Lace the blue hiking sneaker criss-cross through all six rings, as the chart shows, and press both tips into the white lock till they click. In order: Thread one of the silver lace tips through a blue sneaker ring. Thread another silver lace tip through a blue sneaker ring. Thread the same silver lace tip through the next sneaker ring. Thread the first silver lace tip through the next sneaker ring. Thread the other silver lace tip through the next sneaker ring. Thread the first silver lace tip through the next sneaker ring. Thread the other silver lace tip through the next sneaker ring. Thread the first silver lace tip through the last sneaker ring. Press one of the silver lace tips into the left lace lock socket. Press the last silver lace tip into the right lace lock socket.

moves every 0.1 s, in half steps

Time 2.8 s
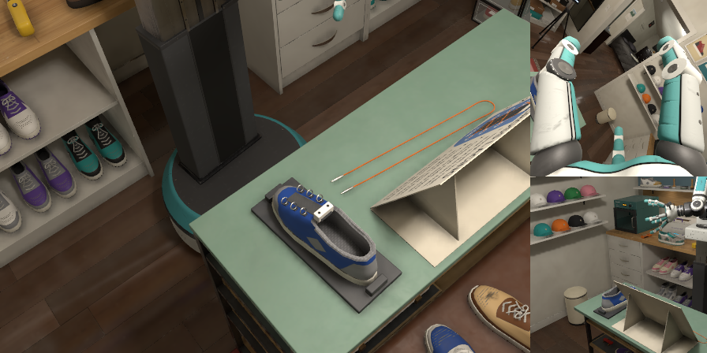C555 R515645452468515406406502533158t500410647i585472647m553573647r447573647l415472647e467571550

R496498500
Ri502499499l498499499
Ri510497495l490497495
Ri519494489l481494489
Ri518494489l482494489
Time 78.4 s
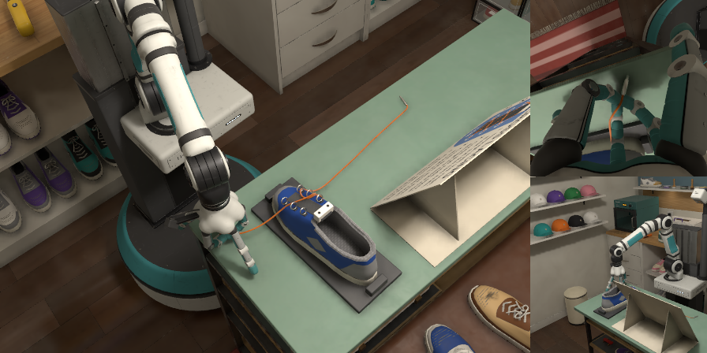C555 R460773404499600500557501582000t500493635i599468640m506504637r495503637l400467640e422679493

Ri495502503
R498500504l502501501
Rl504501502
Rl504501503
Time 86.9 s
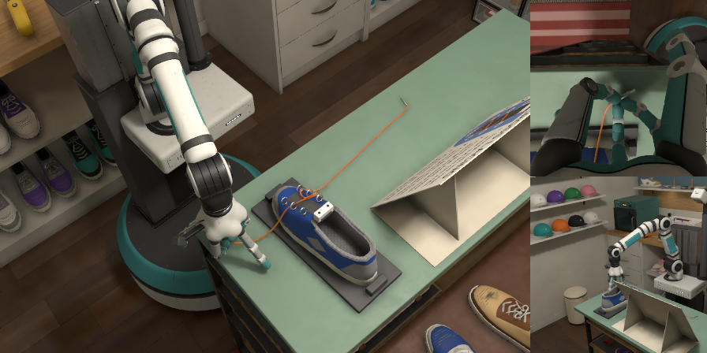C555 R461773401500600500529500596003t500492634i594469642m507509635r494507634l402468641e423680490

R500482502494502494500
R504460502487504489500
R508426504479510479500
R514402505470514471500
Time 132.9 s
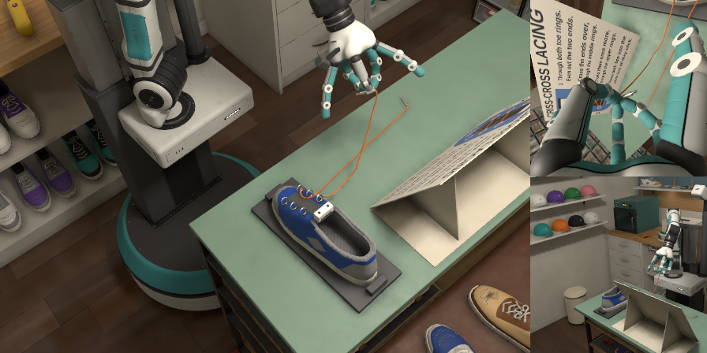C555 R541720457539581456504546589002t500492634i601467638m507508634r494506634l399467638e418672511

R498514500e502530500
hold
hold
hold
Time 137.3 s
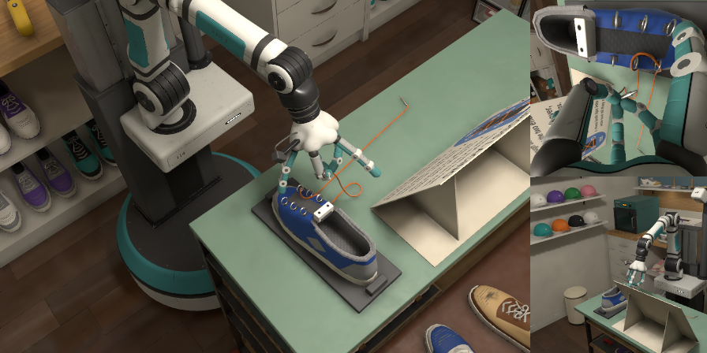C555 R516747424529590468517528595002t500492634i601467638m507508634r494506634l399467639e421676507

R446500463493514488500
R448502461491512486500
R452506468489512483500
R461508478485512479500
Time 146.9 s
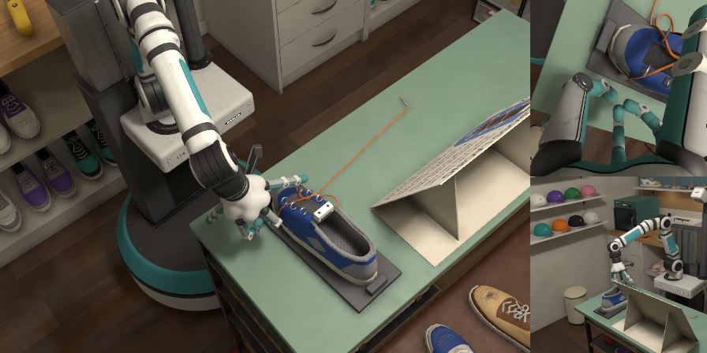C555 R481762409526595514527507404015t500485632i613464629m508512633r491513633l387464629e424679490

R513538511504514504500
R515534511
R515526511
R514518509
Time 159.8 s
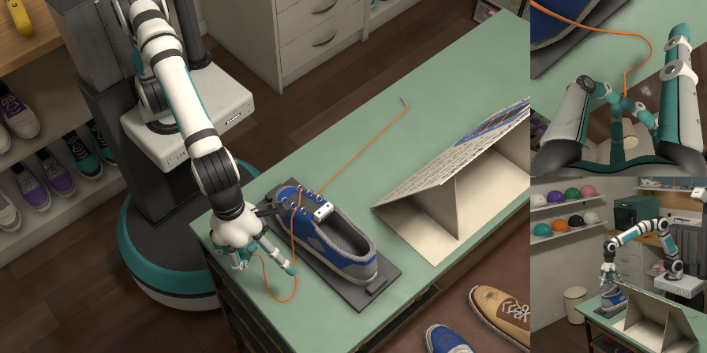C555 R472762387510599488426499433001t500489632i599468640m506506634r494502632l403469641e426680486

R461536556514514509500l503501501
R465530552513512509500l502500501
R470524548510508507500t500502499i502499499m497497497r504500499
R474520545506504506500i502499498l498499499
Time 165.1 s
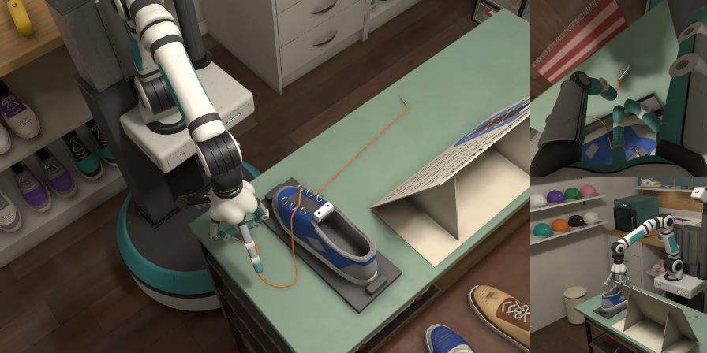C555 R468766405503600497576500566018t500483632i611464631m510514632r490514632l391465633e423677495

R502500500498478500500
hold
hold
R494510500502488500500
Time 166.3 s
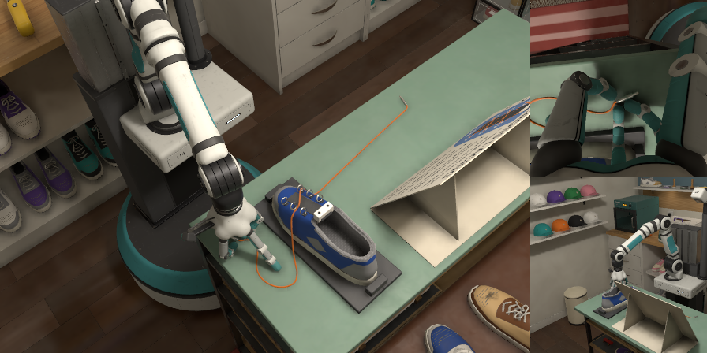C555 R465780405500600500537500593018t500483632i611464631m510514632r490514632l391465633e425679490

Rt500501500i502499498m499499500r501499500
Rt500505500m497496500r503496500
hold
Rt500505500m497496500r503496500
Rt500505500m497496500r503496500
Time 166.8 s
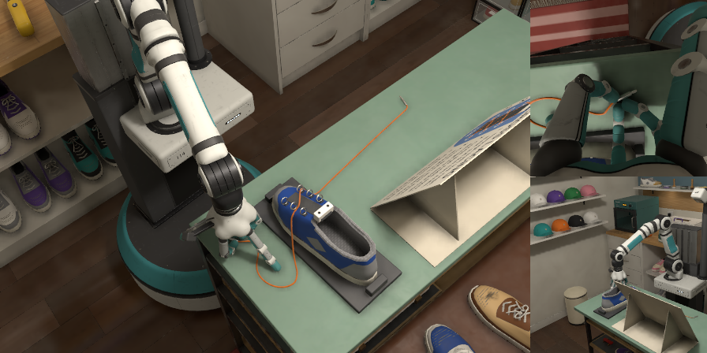C555 R465780405500600500537500593009t500488632i613463629m507510632r493510632l391465633e425679490

Rt500505500m497496500r503496500
Rt500505500m497496500r503496500
Rt500499500m499500500r504495501
Rr505494501
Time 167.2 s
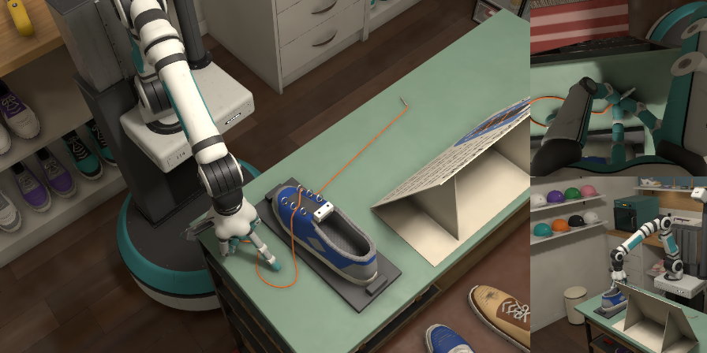C555 R465779405500600500537500593003t500491634i613463629m507508634r494507634l391465633e425679490

Rt500501499m498499499r503497499
Rt500505498i499500501m496497497r502499497l497499497
Rt500506497i496501504m495496496r502499495l501500500
Ri493502506l503501503
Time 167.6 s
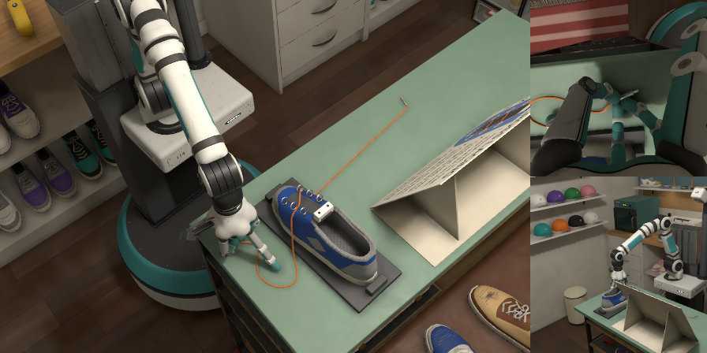C555 R465779405500600500537500593002t500491633i612463630m507509634r495505634l392465633e425679490

Ri493503506l504501503
Ri494502505l503501502
Ri494502505l504501503
Ri494502504l506502504
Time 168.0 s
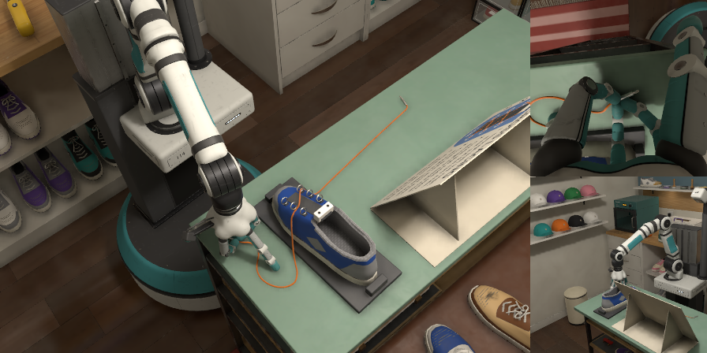C555 R465779405500600500537500593002t500491633i604466637m507509634r494505633l394466635e425679490

Ri497501502
hold
R498498502i497501502l506502504
R498490502
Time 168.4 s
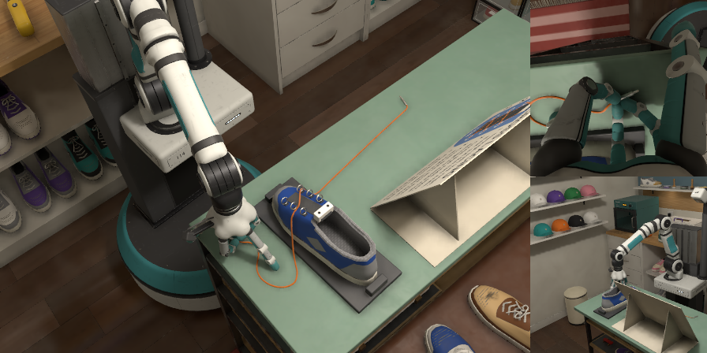C555 R465779405500600499537500593002t500491633i601467639m507509634r494505633l396466636e424679490

R498480502l506502504
R498472502l507502504
R498474500
R498484500l505501503
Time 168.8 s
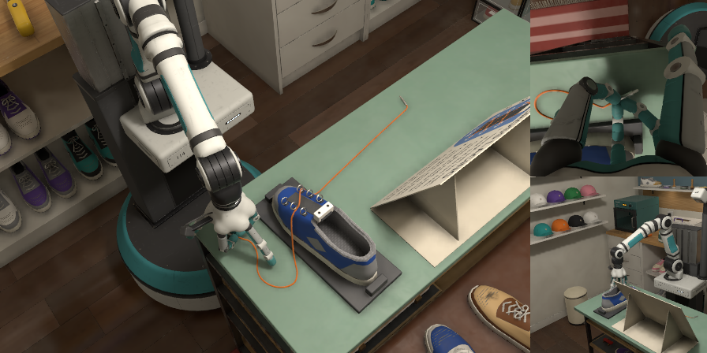C555 R465774405500600500537500593002t500492633i598468641m506509634r494505633l404469642e424678492

R498492500
hold
hold
hold
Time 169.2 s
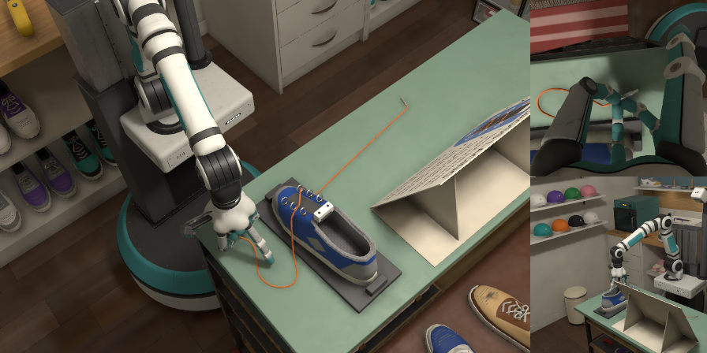C555 R465773405500600500537500593002t500492633i597468641m506509634r494505633l407469643e424678492

R500488494498508496500
R501474486494518492500
R501456476489528489500
R502444468485538483500
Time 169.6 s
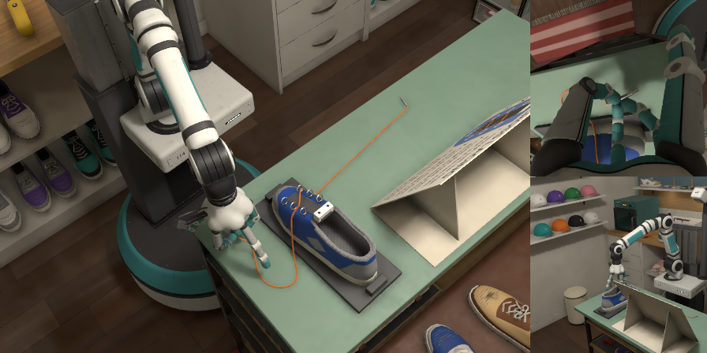C555 R466766400506600493552502585002t500492633i597468641m506509634r494505633l407469643e422678494

R506438468485542479500
R515438473485540477500
R536448494483532477500
R553462515483524477500
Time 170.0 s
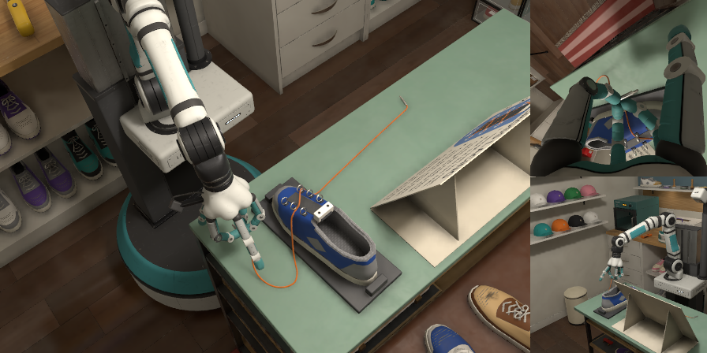C555 R473755396519596478574501568002t500492633i597468641m506509634r494505633l407469643e419676500

R564470531483516477500
R566476537483508481500
R562482539483498487500
R556488537482486491500
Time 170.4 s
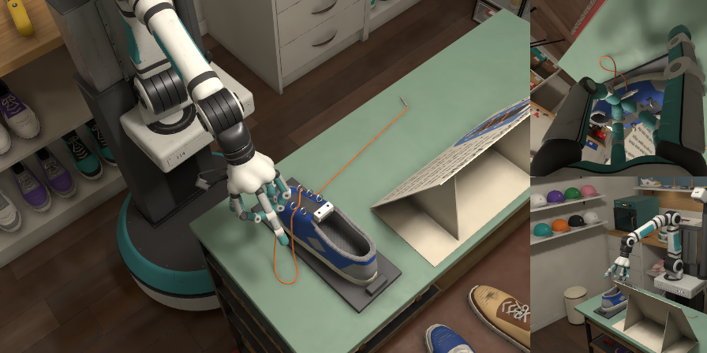C555 R487750404530589465576500565002t500492633i597468641m506509634r494505633l407469643e416675509

R552492537480472499500
R550494539476462507500
R544498536470462508500
R534502532466466504500
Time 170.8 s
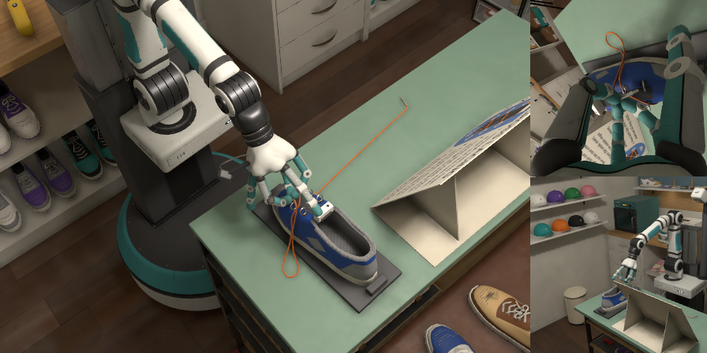C555 R498749412537582456556518581002t500492633i597468641m506509634r494505633l407469643e412675514

R519506523464472498500
R509508514464478492500
R502510506472486491500
R498510502482494495500
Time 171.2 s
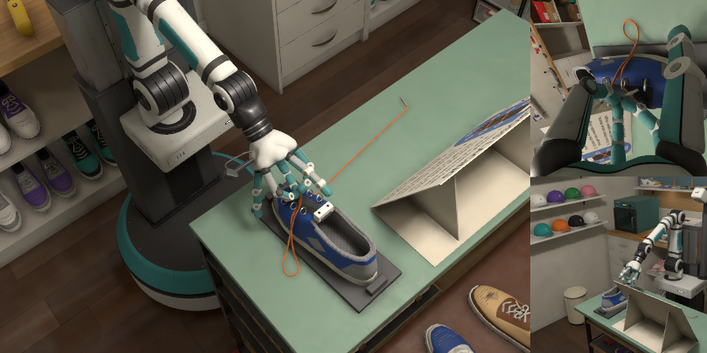C555 R501750414546569445545535582002t500492633i597468641m506509634r494505633l407469643e407676520

R498510500490498497500
R498506498
R496502498
hold
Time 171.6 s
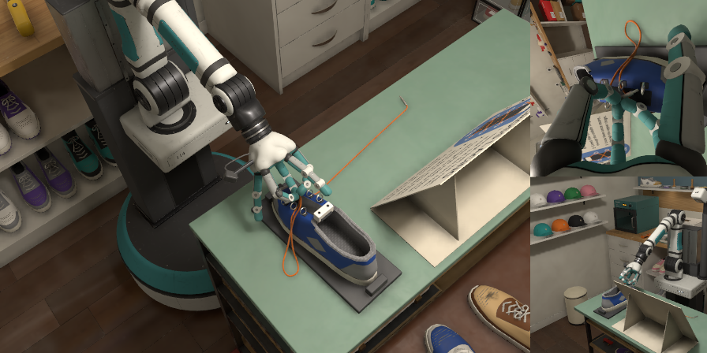C555 R501752414548566442545538581002t500492633i597468641m506509634r494505633l407469643e406676521

hold
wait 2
R496502500502500502500
R494504500500498504500
R492508500500498506500
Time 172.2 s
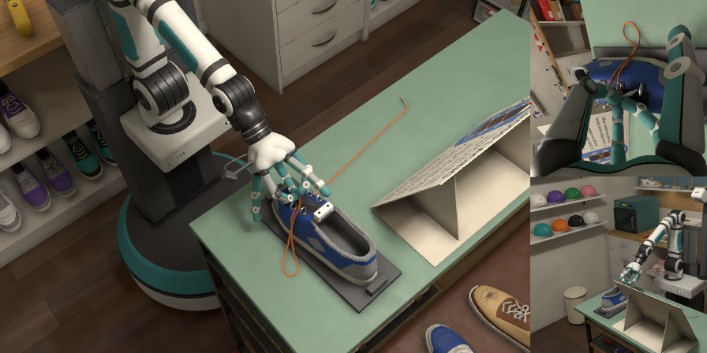C555 R500753414547567443544538581002t500492633i597468641m506509634r494505633l407469643e406676521

R488510501500500508500
R488510501500508504500
R490508501502516502500
R492506500506514504500
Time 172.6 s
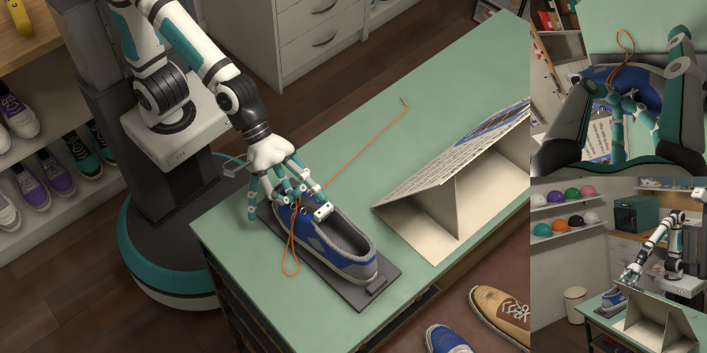C555 R498755414540570441548539579002t500492633i597468641m506509634r494505633l407469643e406676520

R492506498508506506500
R494504498508500506500
R498502500508496504500
R498502500t500503498i500500499m497496497r503499498l498500499
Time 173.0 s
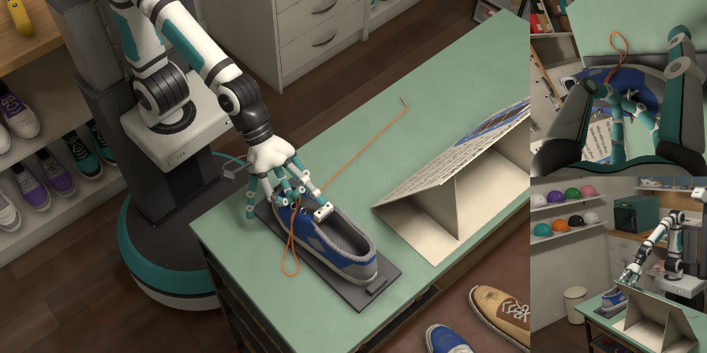C555 R497756414538575445547536581002t500492633i597468641m506509634r494505633l407469643e408676519

Ri502499498m498496497r503499499l495499497
Rl494498496
Ri503499498l494498496
hold
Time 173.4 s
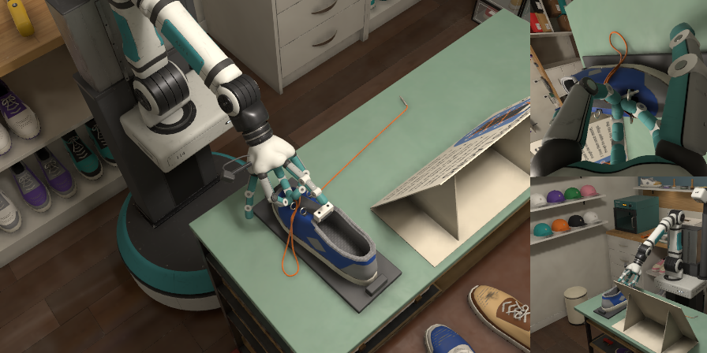C555 R497756414538575445547536581002t500492633i599468640m506509634r494506633l402468640e408676519

hold
Rt500502498i502499499r502499498l498499499
Rt500499499i507498495m500499498r500502499l494498496
Rt500495499i510497492m502501498r498505499l490497492
Rt500494500i511497491m502502499r498506500l489497491
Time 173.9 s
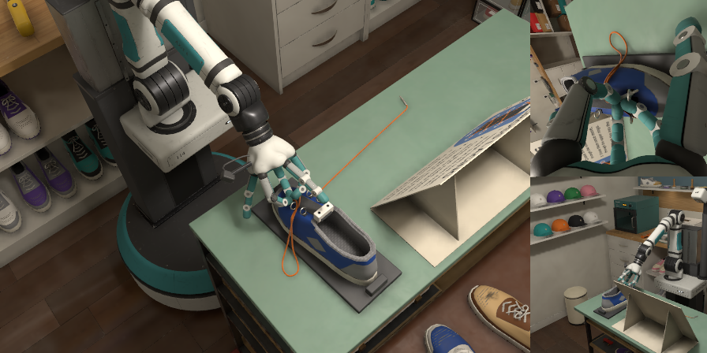C555 R497756414538575445547536581003t500491632i603466637m506509633r493506632l397466637e408676519

hold
Rm502502500
R496498500
R496494500m503501501
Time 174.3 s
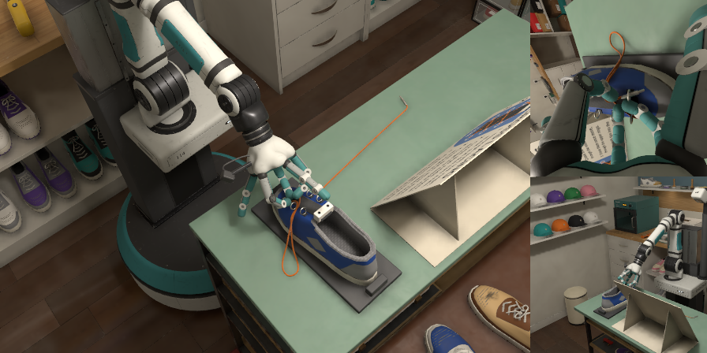C555 R497756414538575445547536581012t500485633i613464629m507511632r492511633l387464629e408676519

R496492502
R494488504
R492482506
R490478509
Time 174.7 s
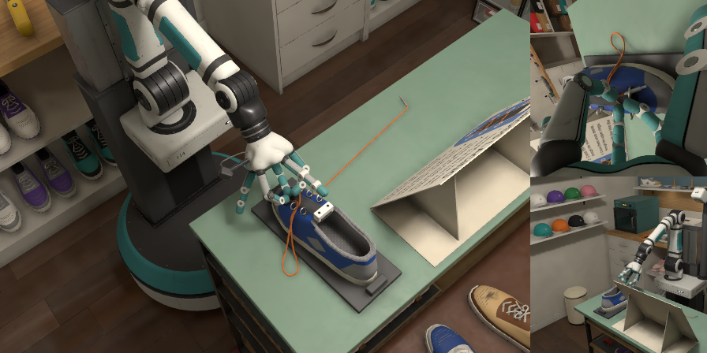C555 R496754415538575445547536581013t500485633i613464629m509512633r492512633l387464629e406676520

R492482508m499500500
R494490504
hold
hold
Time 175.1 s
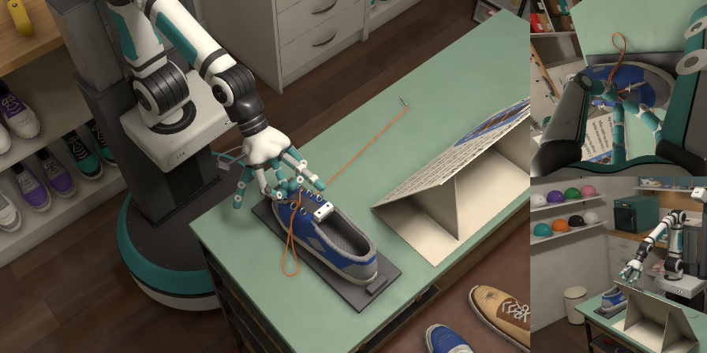C555 R495751416538574445547536581013t500485633i613464629m509512633r492512633l387464629e405677522

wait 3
R500500498
hold
R498500498
hold
hold
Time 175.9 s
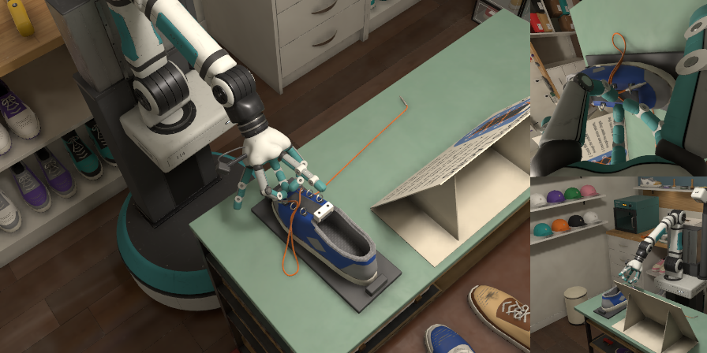C555 R495752416538574445547536581013t500485633i613464629m509512633r492512633l387464629e405676522

R490506503506504500500
R480516507514508499500
R474528509522510499500
R472534507524512499500
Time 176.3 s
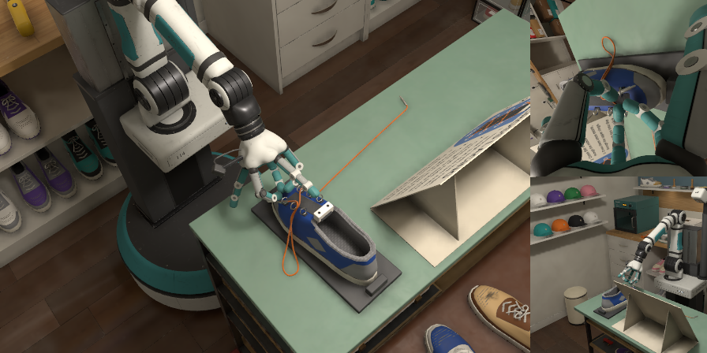C555 R492755418536579451551527582013t500485633i613464629m508512633r492512633l387464629e405676522

R482532501516508499500
R496524494508504500500
R502516494
R502510496
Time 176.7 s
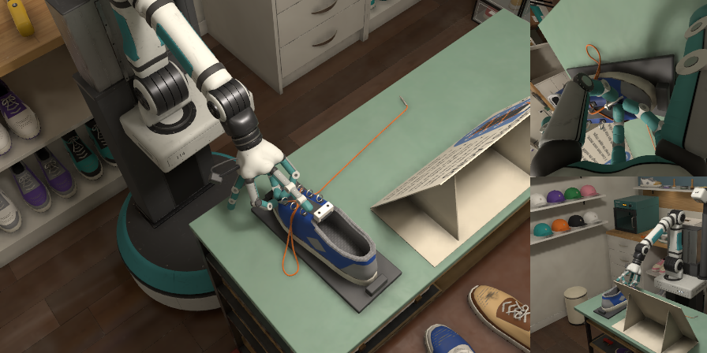C555 R490761417534583456554521581012t500485633i613464629m508511632r492512633l387464629e408676519

hold
R502504496
Rt500502500m500500502r501498500
Rt500505500m498497502r503496500
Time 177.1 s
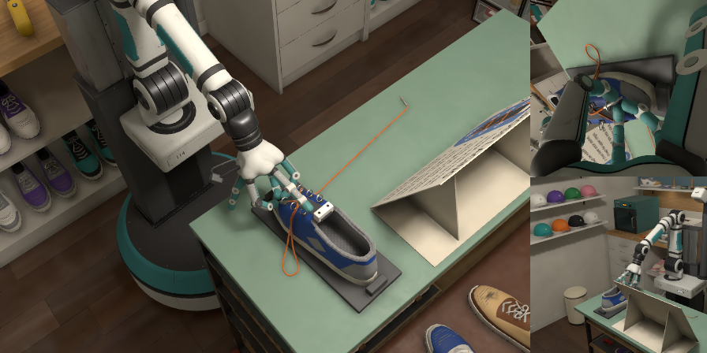C555 R490762418534583456554520582010t500486633i613464629m507510631r492511633l387464629e408676519

Rt500505500r503496500
Rt500505500m498497501r503496500
Rt500505500m497497501r504496500
Rt500501499m499501500r501500499
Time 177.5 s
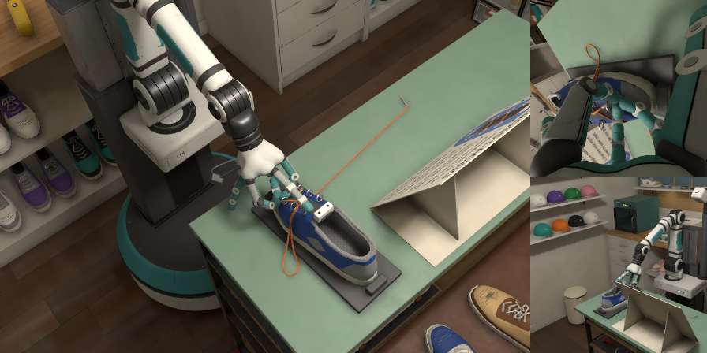C555 R490761417534583456554520581002t500491634i613464629m506506632r493507633l387464629e408676519

Rt500503496i497501503m498500498r502498497l503501503
Ri494502505r503498497l506502505
Rt500504497m497499499
Ri494502505m498499500l506502505
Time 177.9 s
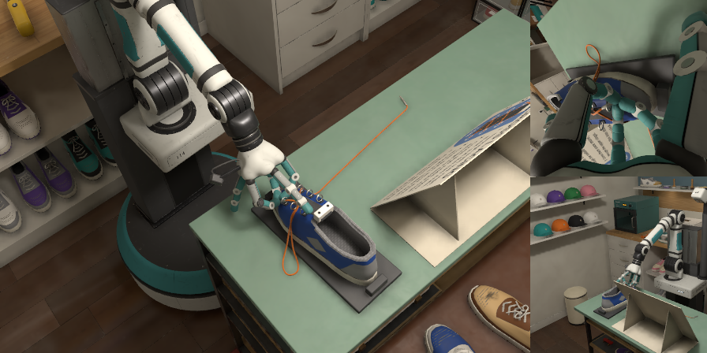C555 R491762417534583456554521581002t500491633i607465634m506505631r493508632l393465634e408676519

Ri494502505l506502505
Ri494502505l506502505
Ri494502504r503497498l506502504
Ri494502504l505502504
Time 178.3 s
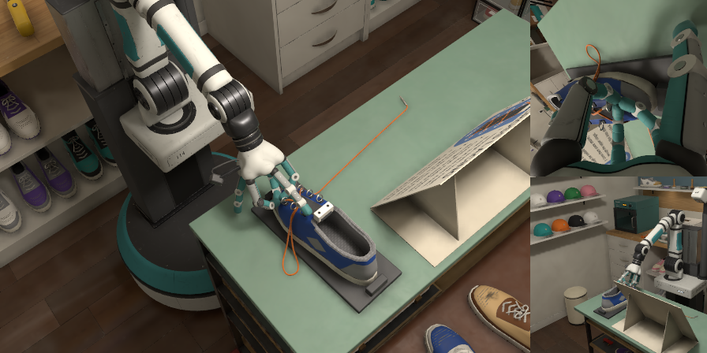C555 R491762417534583456554521581002t500491633i600468639m506505632r493508633l400468639e408676519

R498502498502494500500
R496504496506486500500i495501503m497500499l503501502
R494504496508474502500m497499499l499499499
R492504496512466503500
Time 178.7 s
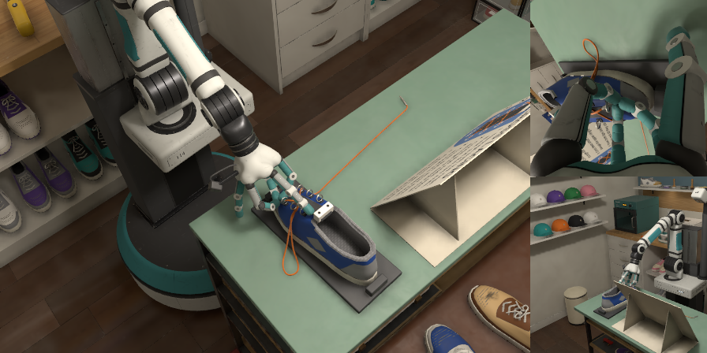C555 R490762417539585463545518588002t500491633i596469642m506505632r493508633l402468641e410676518

R490504497512464501500i498501501r504497497l499500499
R492502496510466497500
R492502498508476498500l502501501
R492502498504490500500i499500500l503501502
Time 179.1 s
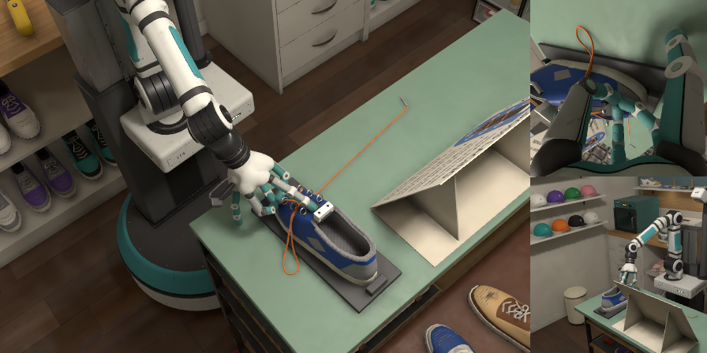C555 R489763417545587480523510597002t500491633i594470643m506505632r493508633l402468640e413675514

Rl503501502
R498500500500498500500
Rl502500501
hold
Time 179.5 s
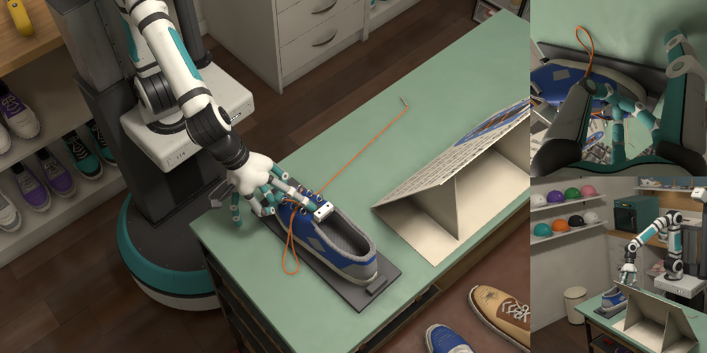C555 R488763417546587481521510597002t500492633i593470643m506505632r493508633l403469641e413675513

hold
R496500502496500500500
R494504502492500500500
R490506505488498499500
